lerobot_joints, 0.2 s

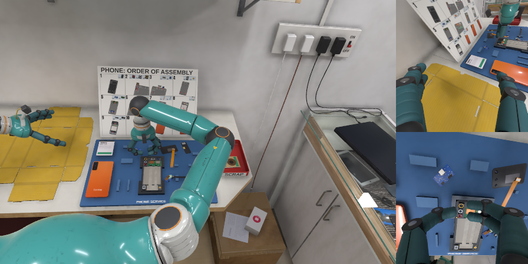R joints 104 62 -69 97 92 -95 145, 531 -189 46, 1 -6 -100, 7 -100 6, 16, tips 0 -17 129, 12 16 130, -12 16 130. L joints 90 84 -60 110 -65 32 -125, 580 127 154, 43 -75 -50, -90 -40 -18, 126, tips 0 75 145, 12 -74 147, -12 -74 147. Torso joints 403. Base. Camera -247 -166 849, 73 -21 -65, -19 -98 11
{"right_j1.pos": 104.4, "right_j2.pos": 62.3, "right_j3.pos": -69.0, "right_j4.pos": 97.3, "right_j5.pos": 92.0, "right_j6.pos": -94.7, "right_j7.pos": 144.6, "right_grip.pos": 13, "right_thumb_x.pos": 0.0, "right_thumb_y.pos": -17.2, "right_thumb_z.pos": 129.5, "right_index_x.pos": 11.5, "right_index_y.pos": 15.8, "right_index_z.pos": 130.4, "right_middle_x.pos": -11.5, "right_middle_y.pos": 16.0, "right_middle_z.pos": 130.4, "left_j1.pos": 90.5, "left_j2.pos": 83.7, "left_j3.pos": -59.8, "left_j4.pos": 109.6, "left_j5.pos": -65.3, "left_j6.pos": 31.9, "left_j7.pos": -124.8, "left_grip.pos": 100, "left_thumb_x.pos": 0.0, "left_thumb_y.pos": 75.4, "left_thumb_z.pos": 145.2, "left_index_x.pos": 11.5, "left_index_y.pos": -74.0, "left_index_z.pos": 146.6, "left_middle_x.pos": -11.5, "left_middle_y.pos": -74.0, "left_middle_z.pos": 146.6, "t1.pos": 403.2, "forward.pos": 0.0, "left.pos": 0.0, "turn_left.pos": 0.0}

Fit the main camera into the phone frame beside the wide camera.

{"right_j1.pos": 104.2, "right_j2.pos": 63.9, "right_j3.pos": -69.4, "right_j4.pos": 97.6, "right_j5.pos": 93.8, "right_j6.pos": -92.2, "right_j7.pos": 143.3, "right_grip.pos": 13, "right_thumb_x.pos": 0.0, "right_thumb_y.pos": -17.6, "right_thumb_z.pos": 129.4, "right_index_x.pos": 11.5, "right_index_y.pos": 16.1, "right_index_z.pos": 130.6, "right_middle_x.pos": -11.5, "right_middle_y.pos": 15.2, "right_middle_z.pos": 130.4, "left_j1.pos": 90.3, "left_j2.pos": 83.6, "left_j3.pos": -59.8, "left_j4.pos": 109.5, "left_j5.pos": -65.2, "left_j6.pos": 31.9, "left_j7.pos": -125.1, "left_grip.pos": 100, "left_thumb_x.pos": 0.0, "left_thumb_y.pos": 75.5, "left_thumb_z.pos": 145.4, "left_index_x.pos": 11.5, "left_index_y.pos": -74.0, "left_index_z.pos": 146.6, "left_middle_x.pos": -11.5, "left_middle_y.pos": -74.0, "left_middle_z.pos": 146.6, "t1.pos": 403.7, "forward.pos": -0.2, "left.pos": -0.1, "turn_left.pos": 0.0}
